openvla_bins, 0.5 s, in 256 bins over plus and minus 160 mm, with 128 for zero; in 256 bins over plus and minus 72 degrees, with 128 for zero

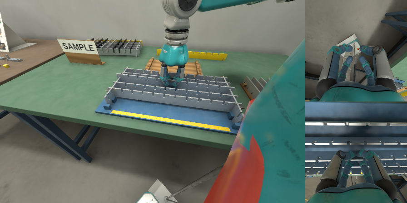R 64 -66 377, 2 72 69, 57 56 -60, 3, tips 0 -7 122, 7 0 122, 0 9 123, -9 0 122. L -480 160 -17, 0 72 70, -85 -37 38, 27, tips 0 20 123, 20 0 123, 0 -20 123, -20 0 123. Base. Head -44 44. Camera 269, 0 -72 -69

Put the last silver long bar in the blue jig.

130 132 131 128 128 128 0 128 128 128 128 128 128 128 128 128 128 128 128 128 128 128 128 128 128 56 128 128 128 128 128 128 128 128 128 128 128 128 128 128 128 128 128
